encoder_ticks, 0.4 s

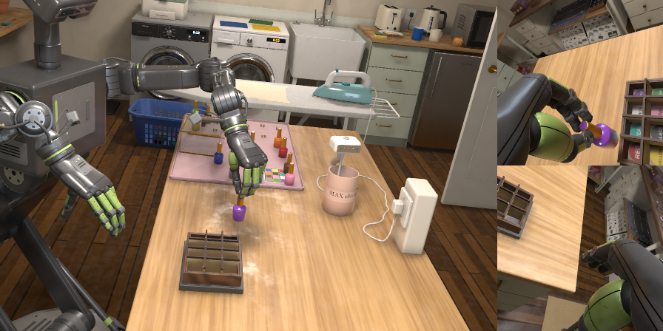R joints 142 86 -121 131 84 -74 39, 387 -313 1057, 0 0 -100, 99 15 0, 96, tips 15 -12 123, 21 106 124, 4 106 125, -13 107 122, -28 104 102. L joints 99 26 -91 89 74 -60 38, 573 16 1031, 5 -4 -100, -86 51 -6, 6, tips 15 -37 124, 24 -60 125, 6 -56 125, -10 -43 56, -22 -41 51. Torso joints 397. Base. Camera 969 -1081 1626, -30 86 -41, 92 38 11
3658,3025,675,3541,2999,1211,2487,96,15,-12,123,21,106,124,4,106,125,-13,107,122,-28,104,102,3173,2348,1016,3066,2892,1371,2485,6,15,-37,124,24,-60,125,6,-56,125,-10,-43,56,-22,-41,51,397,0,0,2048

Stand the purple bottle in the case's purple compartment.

3658,3024,675,3542,2998,1212,2489,96,15,-12,123,21,106,124,4,106,125,-13,107,122,-28,104,102,3175,2143,999,2876,2848,1347,2584,0,17,-46,121,23,-52,122,6,-54,124,-10,-43,56,-22,-41,51,397,0,0,2048
